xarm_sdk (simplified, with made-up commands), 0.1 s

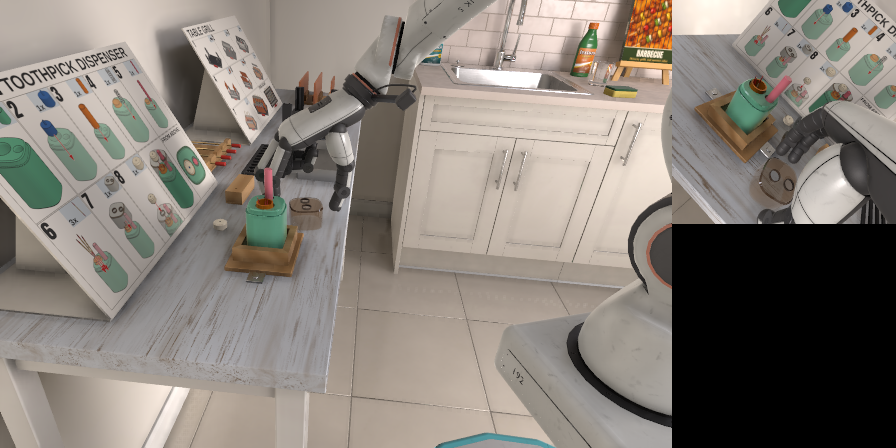R 378 -423 862, 2 0 -100, 100 -10 2, 78, tips 21 17 176, 34 116 178, 9 116 177, -14 57 94, -30 56 85. Camera 544 266 1208, -27 -84 -48, -96 27 6
arm.set_servo_cartesian([378.3, -422.7, 861.9, 178.6, -0.2, 84.5])
arm.set_gripper_position(484)
arm.move_thumb(20.9, 17.0, 176.2)
arm.move_index(33.6, 115.9, 178.5)
arm.move_middle(8.9, 116.0, 177.4)
arm.move_ring(-13.9, 56.8, 93.6)
arm.move_little(-30.4, 55.6, 84.5)

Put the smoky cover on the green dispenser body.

arm.set_servo_cartesian([378.7, -422.5, 856.9, 178.5, 0.0, 84.5])
arm.set_gripper_position(486)
arm.move_thumb(20.9, 16.7, 176.2)
arm.move_index(33.6, 116.0, 178.5)
arm.move_middle(8.9, 116.2, 177.5)
arm.move_little(-30.1, 55.6, 84.6)
